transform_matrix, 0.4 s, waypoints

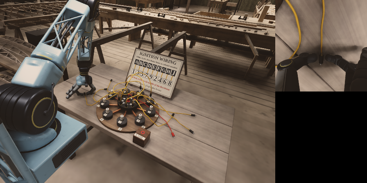R 617 347 864, -8 4 -100, -76 65 9, 22, tips 0 -23 156, 30 125 157, 0 22 160, -30 122 159. Base. Camera -121 -454 1621, 75 35 -56, 46 -88 6
matrix: -0.648 -0.757 -0.082 0.617 -0.761 0.648 0.037 0.347 0.025 0.087 -0.996 0.864; gripper: 0.022; thumb: 0.000 -0.023 0.156; index: 0.030 0.125 0.157; middle: 0.000 0.022 0.160; ring: -0.030 0.122 0.159
base: 0.000 0.000 0.000

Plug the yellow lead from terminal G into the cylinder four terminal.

matrix: -0.647 -0.757 -0.085 0.616 -0.762 0.647 0.040 0.348 0.025 0.091 -0.996 0.861; gripper: 0.016; thumb: 0.000 -0.020 0.158; middle: 0.000 0.017 0.160; ring: -0.030 0.124 0.157
